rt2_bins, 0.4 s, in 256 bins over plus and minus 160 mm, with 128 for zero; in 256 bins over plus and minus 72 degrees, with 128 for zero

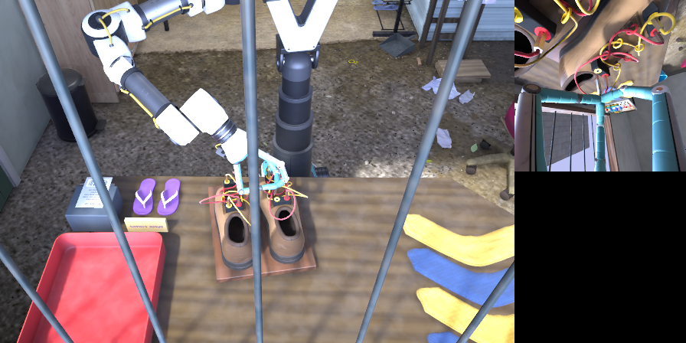R 554 -149 970, 35 61 -71, -44 78 45, 0, tips 0 -4 166, 6 3 168, -5 4 168. Base. Camera 1298 -304 1835, -69 8 -72, 14 99 -2

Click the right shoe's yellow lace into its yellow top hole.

0 128 129 128 128 128 128 215 128 128 128 128 128 128 128 128 128 128 128 128
